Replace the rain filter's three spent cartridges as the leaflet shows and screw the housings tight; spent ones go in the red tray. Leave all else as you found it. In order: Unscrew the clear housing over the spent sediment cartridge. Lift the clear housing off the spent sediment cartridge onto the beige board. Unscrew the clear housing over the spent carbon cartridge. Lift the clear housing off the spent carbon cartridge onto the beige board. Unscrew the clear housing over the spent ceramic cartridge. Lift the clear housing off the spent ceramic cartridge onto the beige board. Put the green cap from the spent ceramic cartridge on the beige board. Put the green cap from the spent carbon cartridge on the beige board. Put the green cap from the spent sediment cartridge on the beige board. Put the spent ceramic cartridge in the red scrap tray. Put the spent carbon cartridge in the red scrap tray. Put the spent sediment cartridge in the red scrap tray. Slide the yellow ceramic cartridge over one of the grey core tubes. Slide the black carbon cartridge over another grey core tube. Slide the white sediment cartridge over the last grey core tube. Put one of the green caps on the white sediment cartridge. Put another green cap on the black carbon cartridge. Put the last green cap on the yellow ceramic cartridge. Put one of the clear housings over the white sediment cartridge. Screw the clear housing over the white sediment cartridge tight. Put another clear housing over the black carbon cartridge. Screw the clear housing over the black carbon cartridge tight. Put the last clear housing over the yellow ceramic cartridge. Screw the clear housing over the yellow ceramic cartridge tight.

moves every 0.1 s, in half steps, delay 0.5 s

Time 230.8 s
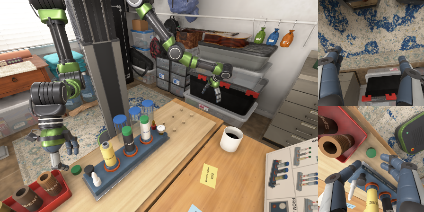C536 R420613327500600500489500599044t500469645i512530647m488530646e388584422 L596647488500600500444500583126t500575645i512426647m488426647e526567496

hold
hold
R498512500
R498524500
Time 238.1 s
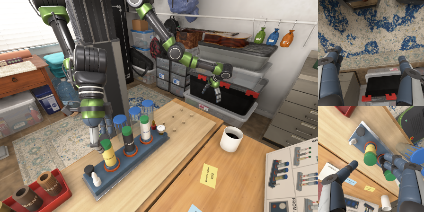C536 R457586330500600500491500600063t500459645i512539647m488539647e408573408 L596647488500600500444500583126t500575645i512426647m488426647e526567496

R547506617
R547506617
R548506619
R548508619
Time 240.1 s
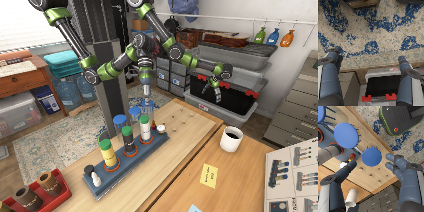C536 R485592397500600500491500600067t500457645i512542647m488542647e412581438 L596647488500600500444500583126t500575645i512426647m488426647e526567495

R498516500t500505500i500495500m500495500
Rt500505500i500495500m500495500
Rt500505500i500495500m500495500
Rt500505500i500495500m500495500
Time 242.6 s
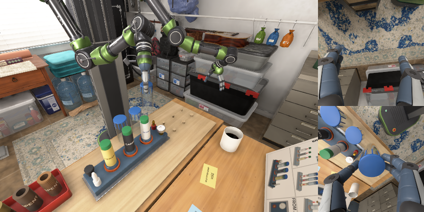C536 R485575397500600500491500600048t500468645i512532647m488533647e409556439 L596620488500600500444500583126t500575645i512426647m488426647e525541496

R498454500e506448497 L498454500e504448498
R498464500e502450500 L498464500e506446497
R496476501e502462500 L498476500e508458497
hold
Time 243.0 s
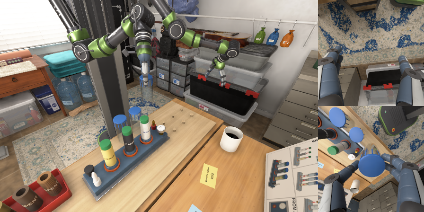C536 R485567397500600500491500600048t500468645i512532647m488533647e409549439 L596612488500600500444500583126t500575645i512426647m488426647e525534496

hold
hold
hold
hold
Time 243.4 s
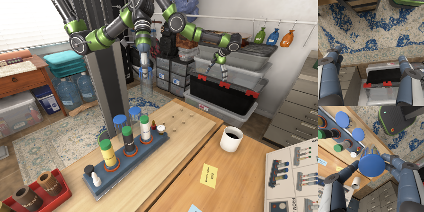C536 R485558397500600500491500600048t500468645i512532647m488533647e409540439 L596604488500600500444500583126t500575645i512426647m488426647e526525496

R498498482500492500500
R497498462500482498500
R498498438500472498500
R498500424500466498500
R497498416500462500500
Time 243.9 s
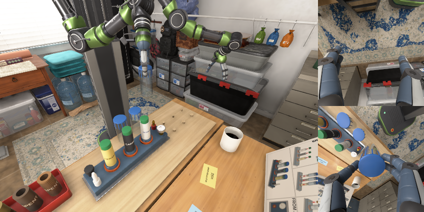C536 R485557397500600500491500600048t500468645i512532647m488533647e408538439 L596602488500600500444500583126t500575645i512426647m488426647e526522495

R497498414500460500500
R497498414498460498500
R499500415498460498500
R498500422498462498500
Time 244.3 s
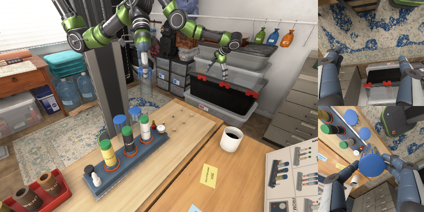C536 R485557387500600500476500597048t500468645i512532647m488533647e408537436 L596602488500600500444500583126t500575645i512426647m488426647e526523495

R497504432500468498500
R497508448500476498500
R496510466500482498500
R498508482500488500500
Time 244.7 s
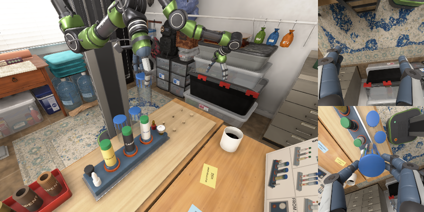C536 R485557371500600500452500588048t500468645i512532647m488533647e409536429 L596602488500600500444500583126t500575645i512426647m488426647e526523495

R497506490
hold
hold
hold
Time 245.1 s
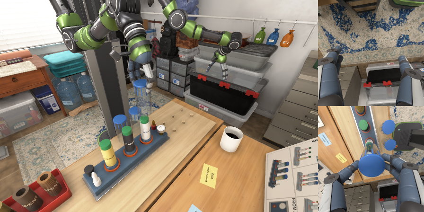C536 R486558361500600500439500579048t500468645i512532647m488533647e410534425 L596602488500600500444500583126t500575645i512426647m488426647e526523496

hold
hold
hold
R496498501
hold
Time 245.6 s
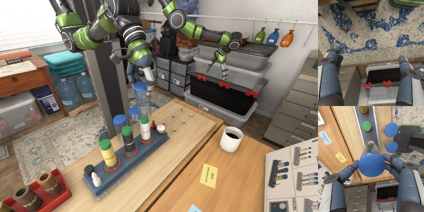C536 R486559359500600500436500577048t500468645i512532647m488533647e410534423 L596602488500600500444500583126t500575645i512426647m488426647e526523496

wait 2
R496522501
R494548501
R494576501500498500500
R496592501t500514497i500487496
R496600501
R496598502
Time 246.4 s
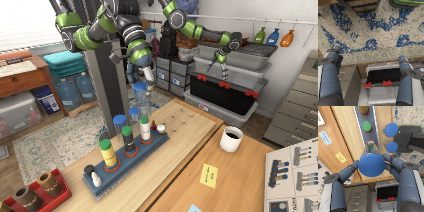C536 R485558359500600500436500577048t500468645i512532647m488533647e410534423 L596602488500600500444500583126t500575645i512426647m488426647e526523496

R498582502
R498562502
R498542500
R496528501
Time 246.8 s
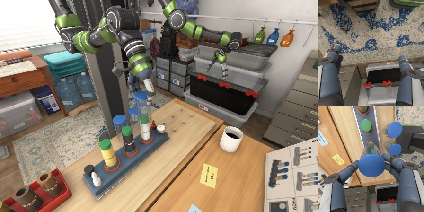C536 R485572359500600500435500576048t500468645i512532647m488533647e407536426 L596602488500600500444500583126t500575645i512426647m488426647e526523496

R496516501
hold
hold
R496502501500544500500t500517496i500485497m500485497
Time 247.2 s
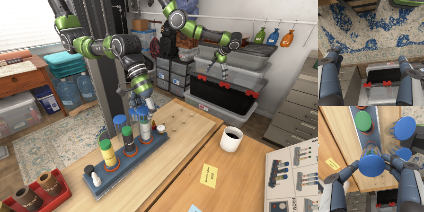C536 R485585359500600501435499576048t500468645i512532646m488533647e406536427 L596602488500600500444500583126t500575645i512426647m488426647e526523496

R496504501500586500500t500521495i500482496m500482496
R496504501500614500500
R496502501498622500500
R496502499498624500500i500483496
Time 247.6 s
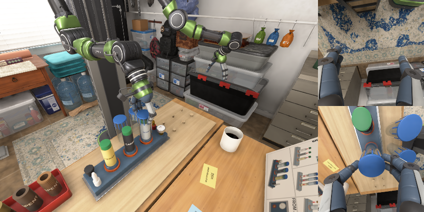C536 R485589359500600500435500576048t500468645i512532646m488533647e406536427 L596602488500600500444500583126t500575645i512426647m488426647e526523496

R496502499498624500500
R496502499500624500500
R496502501500624500500t500519495i500483496m500483496
R496502501502624502500
